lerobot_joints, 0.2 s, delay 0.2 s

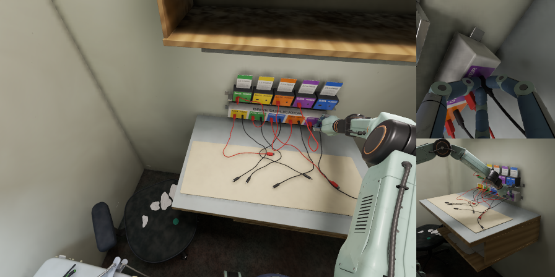R joints 25 62 62 -111 -24 -87, 755 -265 909, 72 5 -70, -69 -6 -72, 9, tips 0 -17 145, 13 2 144, -8 -4 141. Torso joints 306. Base. Head 8 50. Camera 44 221 1555, 64 9 -76, 14 -99 0
{"j1.pos": 25.1, "j2.pos": 61.5, "j3.pos": 61.9, "j4.pos": -110.9, "j5.pos": -23.7, "j6.pos": -87.2, "grip.pos": 7, "thumb_x.pos": 0.0, "thumb_y.pos": -16.6, "thumb_z.pos": 145.4, "index_x.pos": 12.8, "index_y.pos": 1.8, "index_z.pos": 143.9, "middle_x.pos": -7.9, "middle_y.pos": -3.5, "middle_z.pos": 141.4, "t1.pos": 306.1, "forward.pos": 0.0, "left.pos": 0.0, "turn_left.pos": 0.0, "pan.pos": 8.1, "tilt.pos": 49.9}

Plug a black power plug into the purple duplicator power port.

{"j1.pos": 25.2, "j2.pos": 60.2, "j3.pos": 64.4, "j4.pos": -108.8, "j5.pos": -23.3, "j6.pos": -89.6, "grip.pos": 20, "thumb_x.pos": 0.0, "thumb_y.pos": -44.7, "thumb_z.pos": 151.9, "index_x.pos": -8.7, "index_y.pos": -3.7, "index_z.pos": 130.8, "middle_x.pos": 11.7, "middle_y.pos": -3.8, "middle_z.pos": 130.1, "t1.pos": 306.4, "forward.pos": 0.1, "left.pos": 0.0, "turn_left.pos": 0.0, "pan.pos": 8.1, "tilt.pos": 49.9}
